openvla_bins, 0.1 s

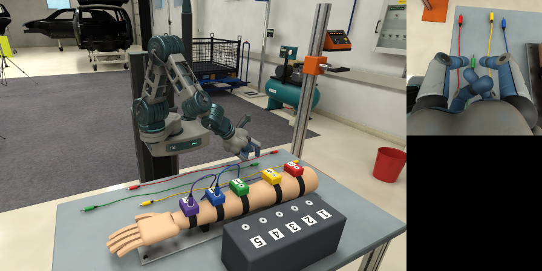R 189 80 1008, 60 55 58, -12 78 -62, 0, tips 0 -29 158, 28 0 158, 0 -16 129, 24 0 98. Base. Camera 552, 1 -91 -42

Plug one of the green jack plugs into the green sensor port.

129 131 131 131 131 128 0 128 128 128 128 128 128 128 128 128 128 128 128 128 128 128
